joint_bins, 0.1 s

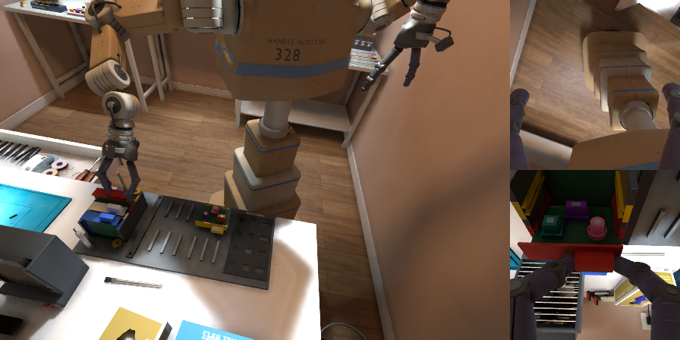R joints 107 135 -135 124 -29 -34 -1, 184 -579 135, 47 -28 -84, 52 85 0, 32, tips 0 -25 146, 0 23 146. L joints 143 20 -103 119 -68 45 -78, 281 144 438, 0 0 -100, 0 -100 0, 126, tips 0 75 146, 0 -74 147. Torso joints 572. Base. Camera 682 -431 689, -61 33 -72, 38 92 11

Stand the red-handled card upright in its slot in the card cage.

131 128 122 124 132 129 123 35 128 128 128 128 128 128 128 128 128 128 128 128 128 255 128 128 128 128 128 128 128 128 128 128
